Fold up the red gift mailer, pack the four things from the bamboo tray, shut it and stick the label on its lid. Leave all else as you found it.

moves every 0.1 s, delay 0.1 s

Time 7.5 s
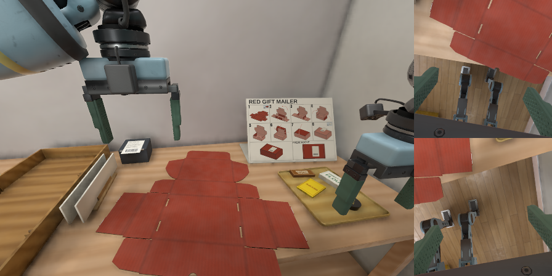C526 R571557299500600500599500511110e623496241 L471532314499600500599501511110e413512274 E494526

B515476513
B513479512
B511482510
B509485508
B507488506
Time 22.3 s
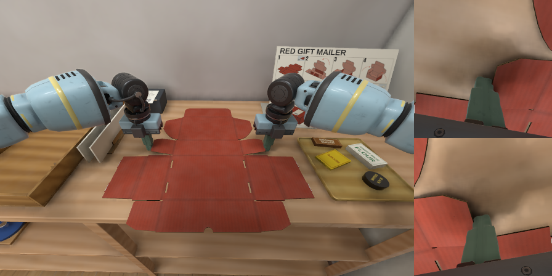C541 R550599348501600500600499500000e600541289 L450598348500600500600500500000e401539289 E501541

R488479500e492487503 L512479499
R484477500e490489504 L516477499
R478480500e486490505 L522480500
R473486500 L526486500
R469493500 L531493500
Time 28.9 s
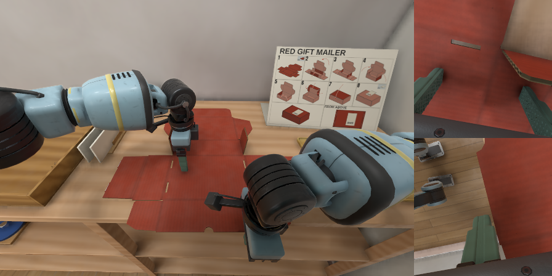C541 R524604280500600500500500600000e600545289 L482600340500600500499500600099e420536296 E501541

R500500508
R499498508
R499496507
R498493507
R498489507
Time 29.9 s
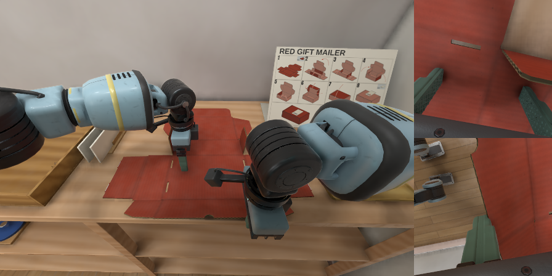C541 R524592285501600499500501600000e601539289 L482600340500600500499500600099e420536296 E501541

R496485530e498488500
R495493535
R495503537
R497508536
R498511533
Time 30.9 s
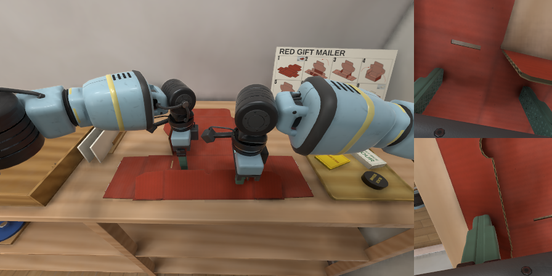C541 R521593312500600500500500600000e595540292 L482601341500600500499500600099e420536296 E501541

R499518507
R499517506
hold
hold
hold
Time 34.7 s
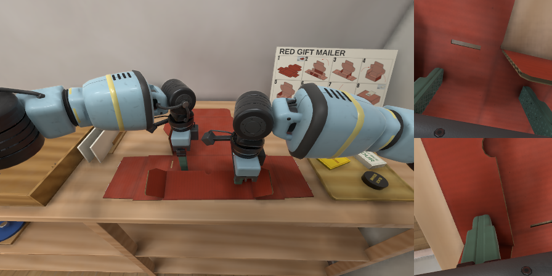C541 R521596313500600502500498600000e595542291 L482600340500600500499500600099e420536296 E501541

R499482482
R500483475
R503492468
R505501464
R508507464
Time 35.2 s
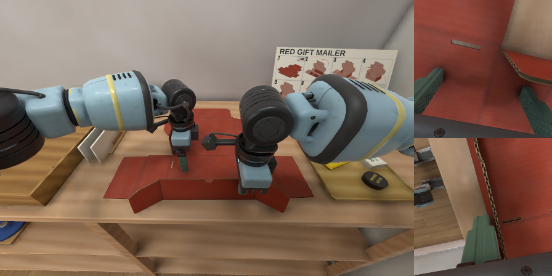C541 R522589297500600501500499600000e599537290 L482601340500600500499500600099e420536296 E501541

R509510467
R506507480e508499496
R502503494e502498499
R500501501 Le499503500
hold
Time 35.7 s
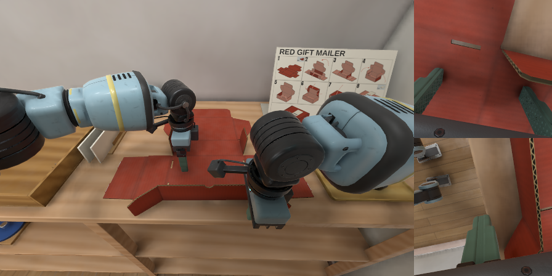C541 R525591288500600501500499600000e602537288 L482600340500600500499500600099e420535296 E501541

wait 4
R500501502
hold
hold
hold
R520507501505500500500
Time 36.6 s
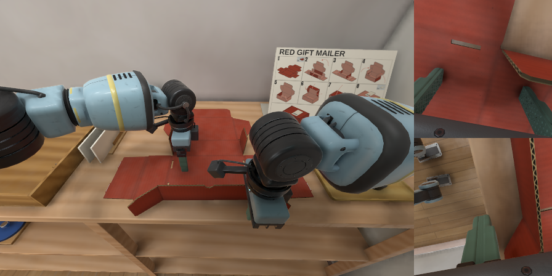C541 R525592288500600500500500600000e602538288 L482601340500600500499500600099e420535296 E501541

R540514500510500500500
R549519501512500500500
R544519505511500500500
R527513520
R509506535
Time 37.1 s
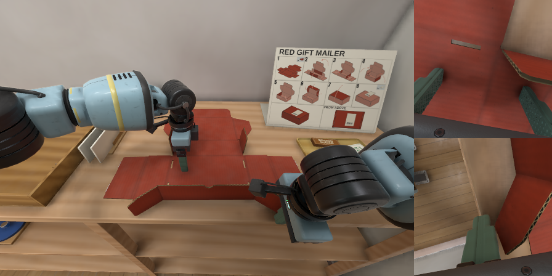C541 R545600291499598518500482598000e622543274 L482601341500600500499500600099e420535296 E501541

R499501541
R495498536500500500524
R490498526499500500500e487496512
R483499516496500500540e481495516
R476500506493500500536
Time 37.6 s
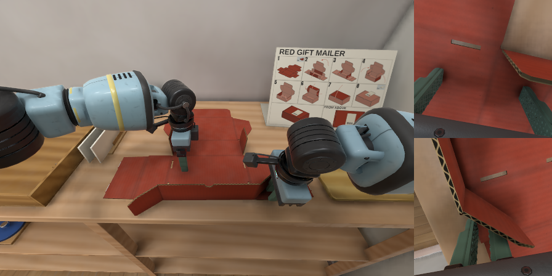C541 R541599307500599515499485599029e616542280 L482601340500600500499500600099e420535296 E501541

R471500498490500500500
R468500495490500500500
R467500495492500500500
R469501495
R474500495499499500460
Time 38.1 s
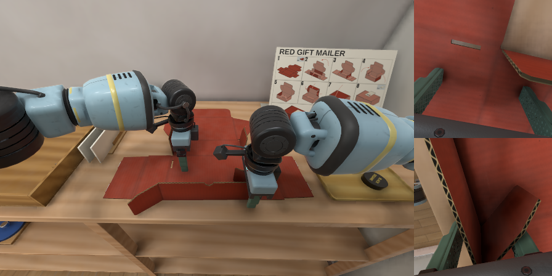C541 R524599304500600501500499600051e600543289 L482601340500600500499500600099e420535296 E501541

R485501499500499500460
R494501503500500500460
R500501504499500500465
hold
hold
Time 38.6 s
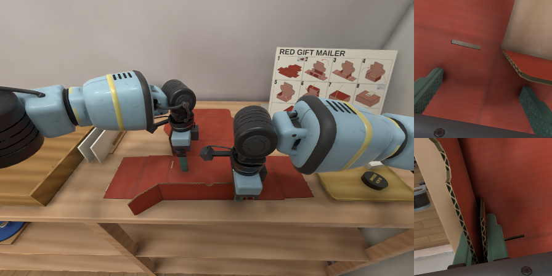C541 R520599304500600500499500600010e597543291 L482601340500600500499500600099e421535296 E501541

hold
R501500502
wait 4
R501500502501501500540
hold
R501501502
R502502504
R505502506
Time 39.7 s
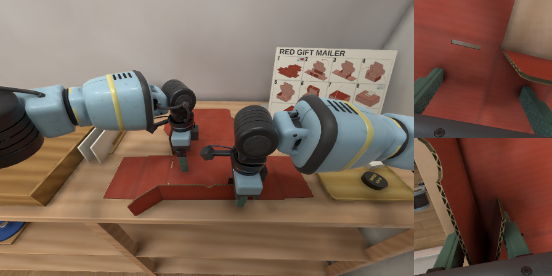C541 R521599304500600501499499600047e597543291 L482601340500600500499500600099e420535296 E501541

R514501506e511497495
R523500505e521497490
R528498503e525498487
R527494502e525496486 L500510500
R520477501e518489489 L500487500
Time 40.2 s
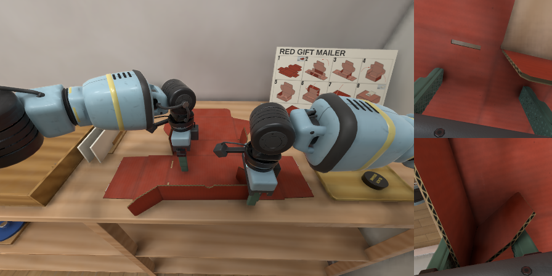C541 R529598306500600501499499600050e604542287 L482601340500600500499500600099e420535296 E501541

R511458503499500500540e507479494 L499462498501501500460
R506451506499500500540e501475497 L492447491501500499460
R503456511500500500540 L483452481500500500460
R497472526500499500529 L471467470500500500460
R491487541 L465478459500500500460
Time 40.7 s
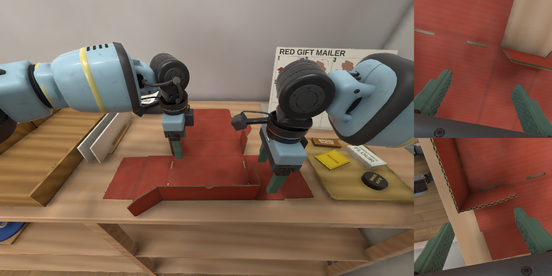C541 R536578310499600501499499600093e607532285 L477581334500600501499499600064e410524291 E501541

R485497547 L467488450501500500460
R480501548e465499518 L475493443502500500460
R477506545e461499517 L481496440503500500472
R475513541 L483497438504500500500e469493475
R478526529 L484498438504500500500e472492475
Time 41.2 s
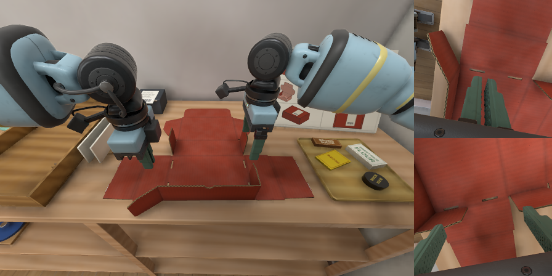C541 R527576332500600500499500600100e592531291 L464576309500600505499495600000e391521280 E501541

R484539516 L485502442503500501500e477495479
R489548507 L489519459503500501500e485506489
R492550502 L493538478504500500500e491517498
R495536501 L496553494504500500500e496525506
R499520501500501500500 L498557506504500500500e500529510
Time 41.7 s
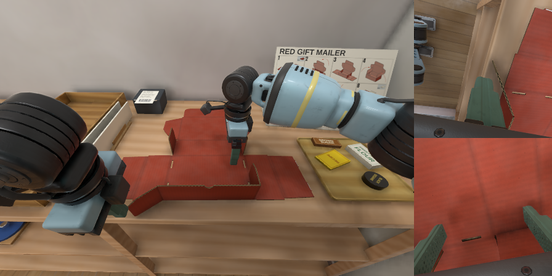C541 R519596341500600500499500600100e582541295 L457583285500599514499486599000e381522272 E501541

R500511500 L500539524503500500500e503522509
R500508500 L500515540e502509505
R500509499 L502502544e506502506
L505499538500500500524e509499508
L511499527498500500500
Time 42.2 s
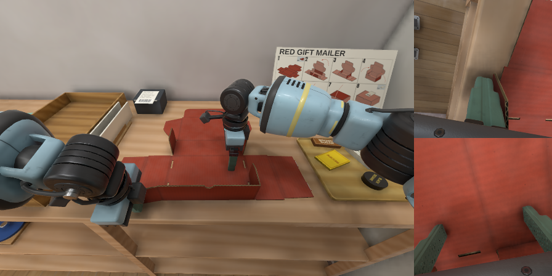C541 R519601341500600500500500600100e581544296 L457599300500598518499482598000e384531277 E501541

L516499516496500500540
L523499505493500500537
L529499497491500500500
L533499495491500499500
L533499495492500499500
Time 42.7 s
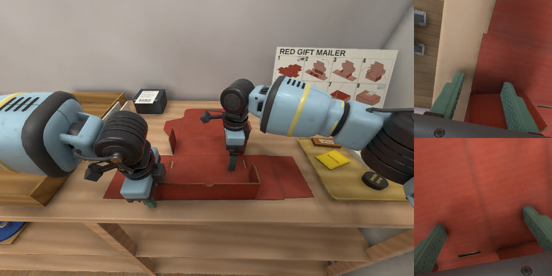C541 R519601341500600500500500600100e581543296 L469599305500600506499494600050e396531286 E501541

L530500494
L526500495499501500460e523495510
L516500498500501500460e516495506
L505500503500500500460
L500501504500500500465
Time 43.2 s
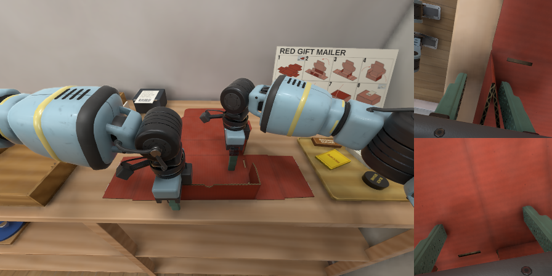C541 R518601341500600500500500600100e581543296 L481598303500600501499499600027e406530291 E501541

L499501501
hold
L499500499
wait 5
L499500499499500500540
hold
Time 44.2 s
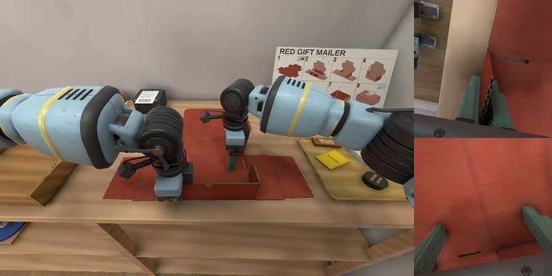C541 R519601341500600500499500600100e581543295 L481598303500600501499499600012e406530291 E501541

hold
L498501503
L496501506
L497501505
hold
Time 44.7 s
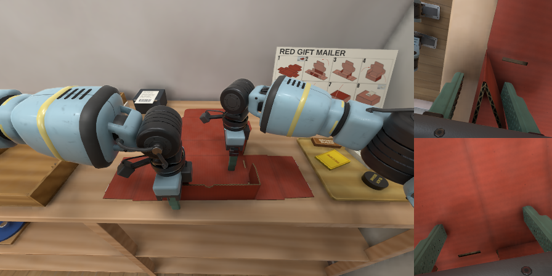C541 R519601341500600500499500600100e581543296 L480598304500600501499499600049e405530290 E501541

hold
hold
hold
L500501501
L500501502
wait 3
L489501501
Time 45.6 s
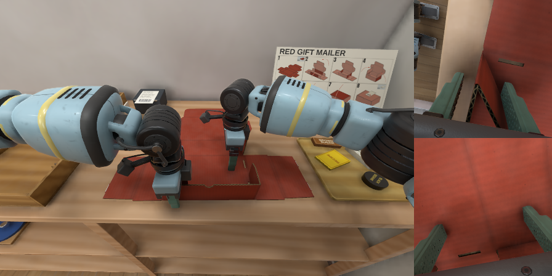C541 R519601341500600500499500600100e581543296 L480598305500600501499499600049e406530290 E501541

L478500502
L471498502
L472494502
L480478502
L489460502
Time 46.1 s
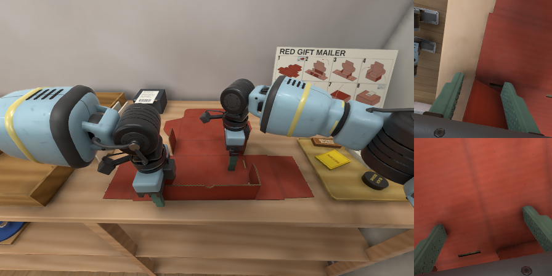C541 R519601341500600500499500600100e581543296 L468596305500600501499499600049e394529284 E501541

L493452502e494475490
L494455502e496477491
L496472502e498485494
Le501496499
hold
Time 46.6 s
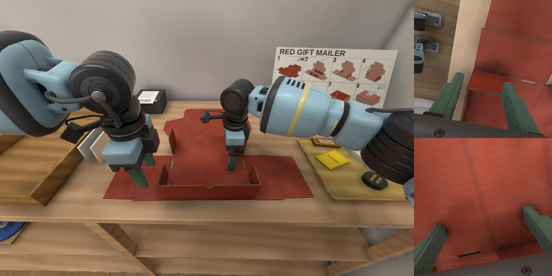C541 R519601341500600500499500600100e581544296 L465576306500600501499499600049e392521281 E501541

hold
R500488499500513501510 L494502506500514499540
R500467499499526501500 L487503510501527499540
R501452500500532501500 L483503512501531499540
R504453497499532501500 L484503511501532499540e489507494
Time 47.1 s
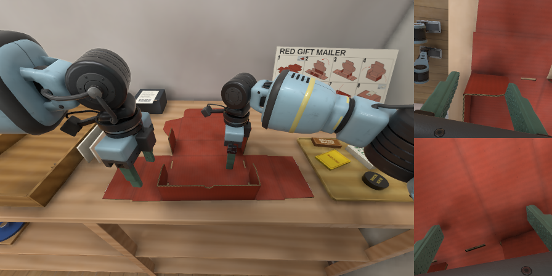C541 R519595340499600500518500598110e582541295 L462577308501600501518499598068e390523279 E501541

R514463492499531501500 L484503511501532499528e490507494
R525473487499531501500e527484490 L484503512502532499500e489507493
R536483481499532500500e538489487 L485504512502532500500
R541487479499532501500e543493482 L485503511502532500500
R543493479499532501500e544497479 L485503511501532499500
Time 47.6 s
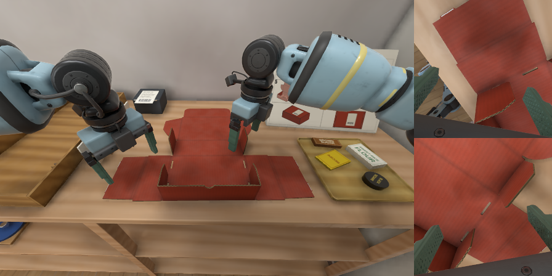C541 R531576334498600500574502567110e598531289 L453579314503600501574497567110e384528276 E501541

R543497480498532501500e543499476 L484503512501532499500
R542506482498532501500 L484504511501532499500
R541515485499531500500 L484505510501531500500
R535526489499526500500 L486512509501526500500
R528533492499520500500 L490522507501520500500
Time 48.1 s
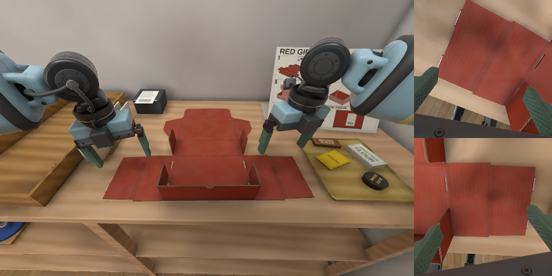C541 R553579325496600501599504515110e618534277 L444581320505600500599495515110e380532273 E501541

R517542496499511500500 L493535504501512500500
R507546499499504500500e507517495 L496544502e497516499
R502535500 L498535500
R500519500 L499518500
R500511500 L500510500
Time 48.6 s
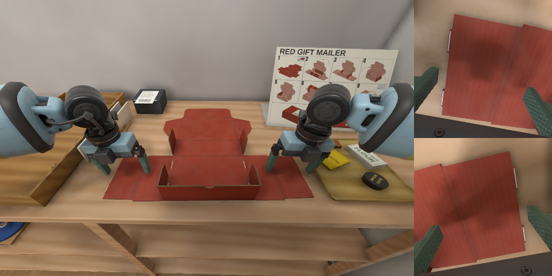C541 R560599323495600500600505501110e622542274 L441598321505600500600495501110e379539273 E501541

R500509500 L500510500
R500506500
L500504500
hold
hold
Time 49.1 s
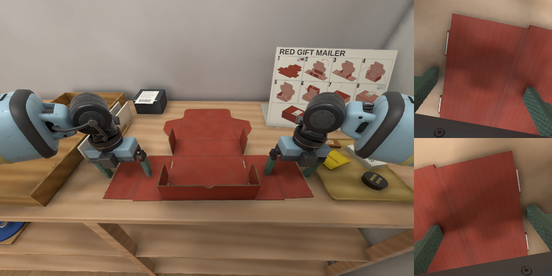C541 R560601323496600500600504501110e622543274 L441601322504600500600496501110e379540274 E501541

R496502500 L504502500
R492501500500500501500 L508501500
R490501500 L509501500
R492500500 L507501500
L505500500500500498500
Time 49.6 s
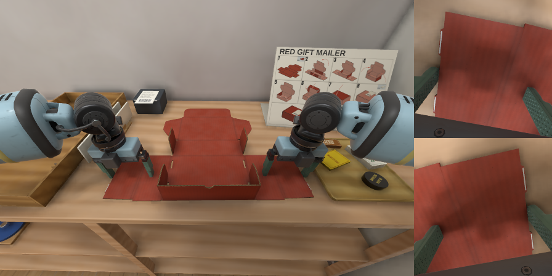C541 R558602323497600500600503501110e620543275 L443601322504600500600496501110e380540275 E501541

R495498501 L505498500
R495494501 L506494500
R494489500 L506489500
R491483499 L509483499
R487478499 L512479499
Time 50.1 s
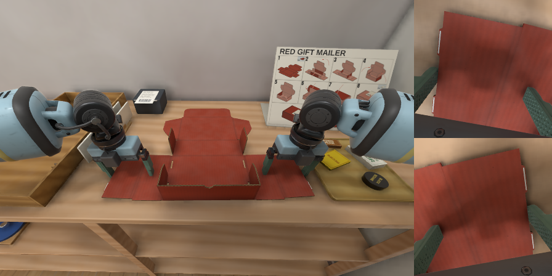C541 R558600323497600500600503501110e620542275 L443599322504600500600496501110e380539275 E501541

R483477500 L517478499
R482482500 L518481499
R490497500 L511496499
R499511500e504504497 L501511500
R503519500e506506496 L496519500e494507494
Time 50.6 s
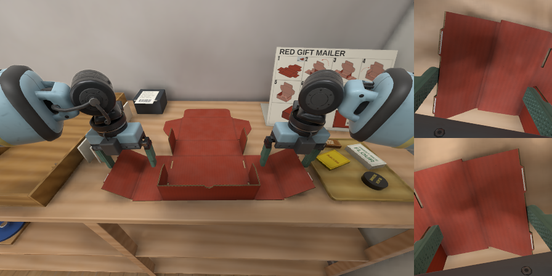C541 R555591323498600500600502501110e618539277 L446590322503600500600497501110e382536277 E501541

R502518500 L497519499
R504513500 L496513499
R506508500 L494509500
R506510500 L494510500
R503513500 L497513500
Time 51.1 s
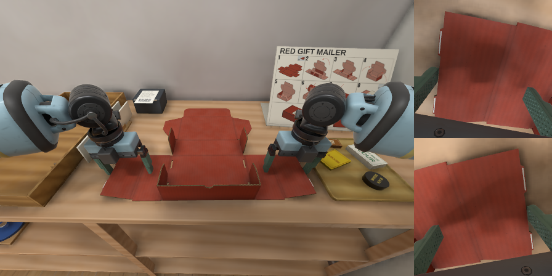C541 R558597323496600500600504501110e621541275 L443596321505600500600495501110e380538274 E501541

R497510500 L503510500
R492503501 L508502500
R493494500 L508494500
R494486500 L507486500
R490475500 L510475500
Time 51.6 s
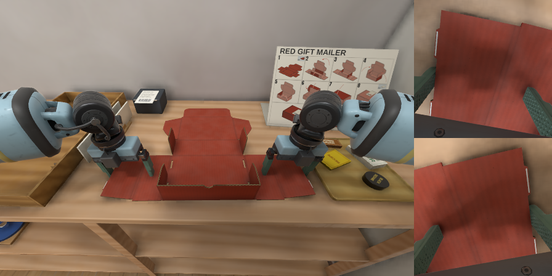C541 R557600323496600500600504501110e620542275 L444599321505600500600495501110e380539274 E501541

R486468500 L514467500
R480461500e488480509 L520462500e511480508
R474459499e483477512 L527459500e517478511
R465459499e476478515 L535460499e524479515
R459464500e470481518 L541464500e530479517
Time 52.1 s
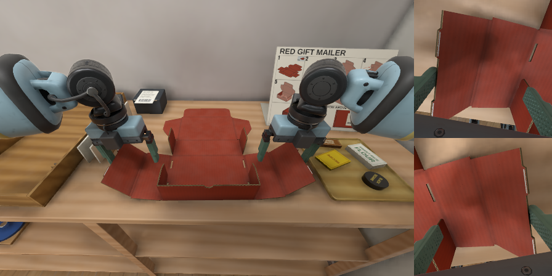C541 R548581323496600500600504501110e612532281 L454580322505600500600495501110e388530280 E501541

R454471500e465483519 L545471500
R458479500e468488516 L541479500
R491496500e494498503 L509497500
R527512500e524508488 L474512500
R544522501e536513481 L456522500
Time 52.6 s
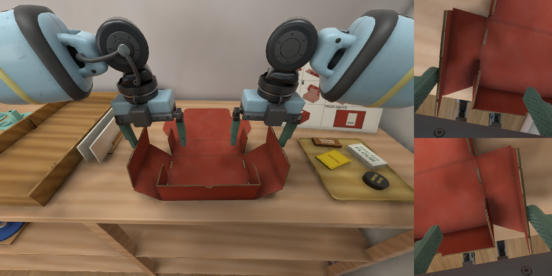C541 R532570323496600500600504501110e602527286 L469569322505600500600495501110e399523285 E501541

R543526500 L456525500
R535522500 L465522500
R525515500 L475515500
R514507500 L486507500
hold
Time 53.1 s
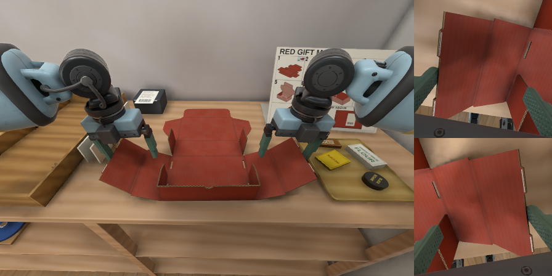C541 R552582323495600500600505501110e617534277 L448581321506600500600494501110e383531276 E501541

hold
L500500500
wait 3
R500499499
hold
hold
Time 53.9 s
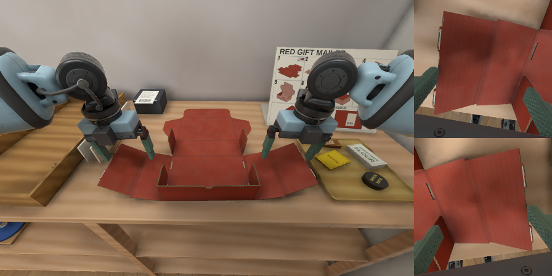C541 R553582323495600500600505501110e618534277 L448581321506600500600494501110e383531276 E501541

hold
R500494500 L500493500
R497489501 L502488502
R479491506500500498500 L511491515500500502500
R461497510500500496480 L521498530500500505460
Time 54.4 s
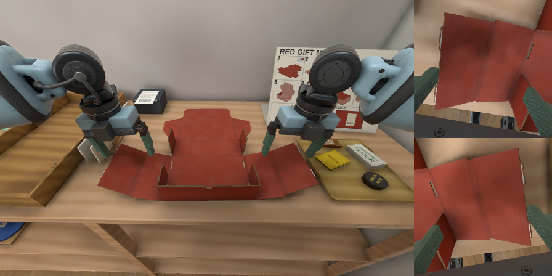C541 R549578324496600500600504501110e614533280 L450577324505600500600495501110e386530279 E501541

R451499509500500496500e457492527 L525501539502500504460
R450498504500500498500e459491522 L525501540504500502460
R449496497e461492518 L525500539506500501460
R449496492 L526500540507500500466
R453501491 L525500542508500500500
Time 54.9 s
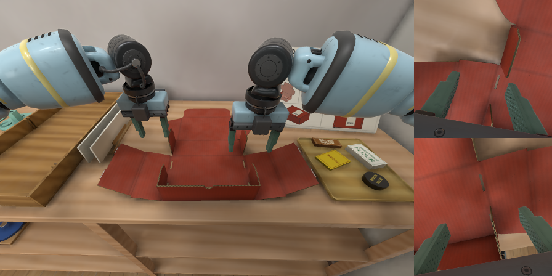C541 R523577324500600500600500501090e592529291 L463578345500600507600500501046e406529290 E501541

R459507492 L523502540508500500500
R472523494500500500500 L514514525
R485538496 L505527509
R493547497e497521503 L500534502e496514501
R496547498e499520502 L499532500501500499460e496511501
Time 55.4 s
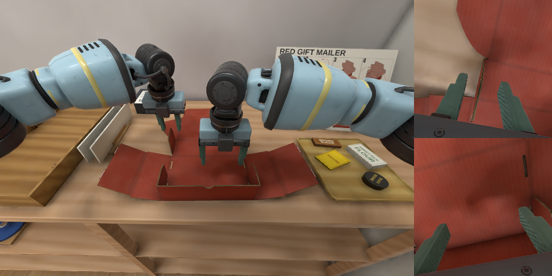C541 R510588321500600500600500501090e582533294 L469585356500599513600500501040e416532294 E501541

R499535499 L500519500e497507500
R500520499
R500512499
R500510500 L500500500
R501510500 L500500500
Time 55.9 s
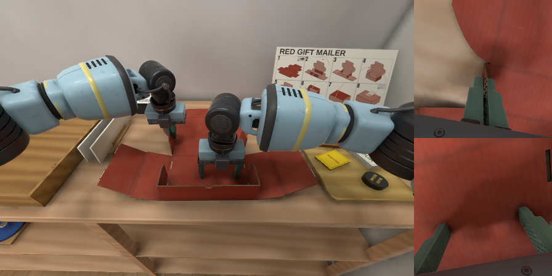C541 R509601321500600501600500501089e582541295 L469592356501599514600499501002e414536294 E501541

hold
hold
L500498498500500501505
L500496496501500501500
L500492491502500500500
L500488486503500499500
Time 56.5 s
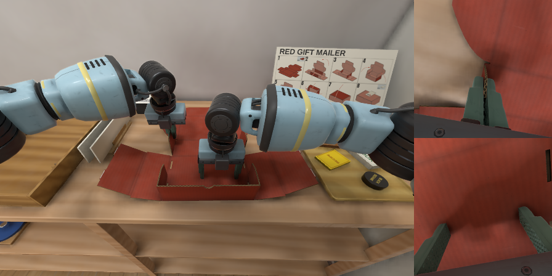C541 R509601320500600500600500502089e582541295 L469592355500598518600500502002e413535294 E501541

R501510501 L501484480504501499505
L503484475505502499505
L504488472505502499500
L504492470505502499500
L504498468506502499500
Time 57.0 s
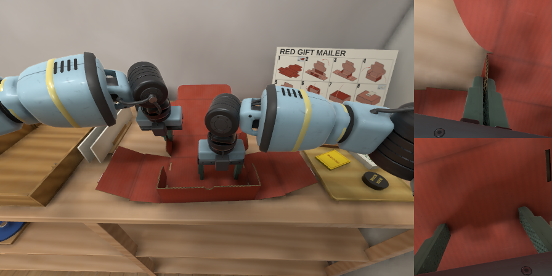C541 R509601320500600500600500504090e582541295 L469585344499594534600500503003e402530289 E501541

L504504467505502499500
L504510468504502499500
L504515471504502500500
L504520475503502500500
L503522479502502500500
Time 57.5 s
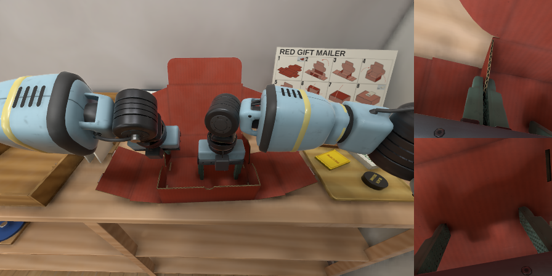C541 R509601320500600500600500504089e582541296 L469588332498587550600500503003e396531286 E501541

L503518486500502499500
hold
hold
hold
R502488503 L501508499496502499490
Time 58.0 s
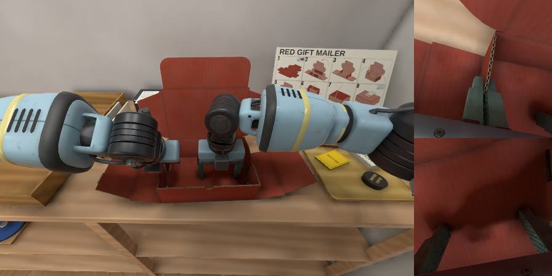C541 R509601320500600500600500504089e582541296 L469590329499585553600500502003e395533286 E501541

R502466502 L500508499
R501449502e499472498
R502448500500501500460e501471497 L500508499
R511458501500500500460e509477494
R524470501500500500460 Le500501501
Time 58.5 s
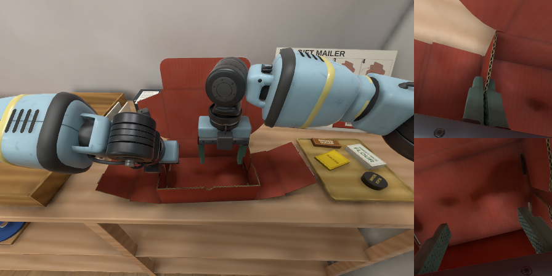C541 R510581321500600501600500501080e582532295 L469591328499585552600500501002e395533285 E501541

R538484502500499500460 L501507499497500500500
R548494503500499500460
R553500503499499500460
R554499503499499500471
R553499503e538503479
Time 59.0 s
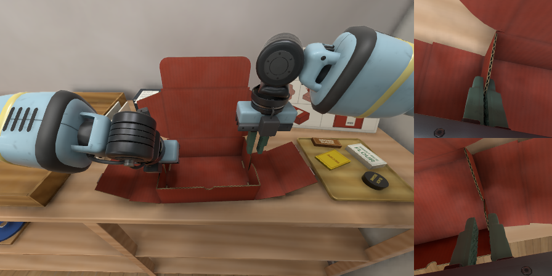C541 R533575322500600500600500503008e599529288 L469590328499585552600500502002e395532285 E501541

R553500503500499499500e536502477
R552500503e532502477
R552502503e532505475
R549510503e528510477
R544521503e524512479
